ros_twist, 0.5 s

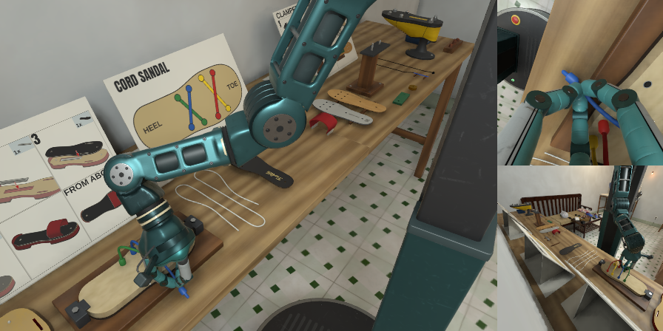R 288 259 35, -5 -1 -100, 98 -20 -5, 0, tips 0 -4 153, 8 5 154, -7 4 155. Base. Camera -73 564 669, 42 -67 -62, -85 -52 -1

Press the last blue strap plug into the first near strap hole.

twist: {linear: {x: 0.010, y: 0.003, z: 0.057}, angular: {x: 0.00, y: -0.13, z: -0.17}}
gripper: {position: 0.007}
thumb: {thumb_x: 0.000, thumb_y: 0.000, thumb_z: 0.000}
index: {index_x: 0.000, index_y: 0.000, index_z: 0.000}
middle: {middle_x: 0.000, middle_y: 0.000, middle_z: 0.000}
cmd_vel: {linear: {x: 0.000, y: 0.000}, angular: {z: 0.000}}
